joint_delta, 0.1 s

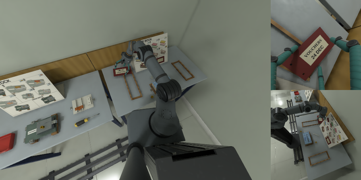R joints 17 -34 78 44 13 68 -23, 680 228 39, -5 44 -90, -7 89 44, 128. Torso joints 772. Base. Camera 4 161 807, 47 -6 -88, -13 -99 0

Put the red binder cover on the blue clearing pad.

R491500496505479491524500 B500500500
